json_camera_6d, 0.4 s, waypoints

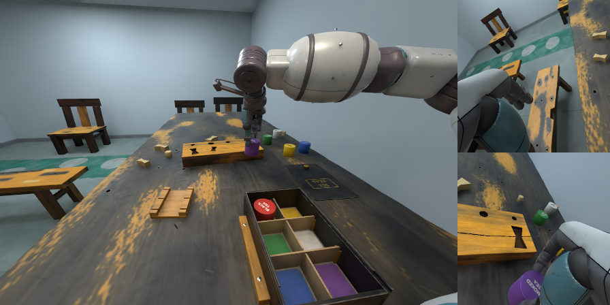R 86 -54 580, 0 91 42, 43 -37 82, 30, tips 21 24 153, 21 94 155, 9 55 79. L -480 -35 172, 0 91 40, 56 34 -76, 119, tips 21 14 152, 30 -130 154, 6 -130 154. Base. Head -34 24. Camera 1324, 0 -91 -41
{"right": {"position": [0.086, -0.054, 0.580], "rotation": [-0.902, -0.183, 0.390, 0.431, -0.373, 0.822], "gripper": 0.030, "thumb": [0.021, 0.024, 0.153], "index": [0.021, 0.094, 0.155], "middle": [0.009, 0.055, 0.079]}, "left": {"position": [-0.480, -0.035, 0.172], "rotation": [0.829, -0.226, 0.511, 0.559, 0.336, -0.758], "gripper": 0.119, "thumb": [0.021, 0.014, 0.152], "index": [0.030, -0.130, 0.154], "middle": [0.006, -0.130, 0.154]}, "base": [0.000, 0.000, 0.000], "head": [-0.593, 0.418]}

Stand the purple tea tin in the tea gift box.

{"right": {"position": [-0.002, -0.003, 0.467], "rotation": [-0.913, -0.177, 0.367, 0.408, -0.369, 0.835], "gripper": 0.015, "thumb": [0.022, 0.034, 0.152], "index": [0.023, 0.083, 0.153], "middle": [0.009, 0.055, 0.079]}, "left": {"position": [-0.480, -0.035, 0.172], "rotation": [0.830, -0.227, 0.510, 0.558, 0.337, -0.758], "gripper": 0.119, "thumb": [0.021, 0.014, 0.152], "index": [0.030, -0.130, 0.154], "middle": [0.006, -0.130, 0.154]}, "base": [0.000, 0.000, 0.000], "head": [-0.593, 0.418]}
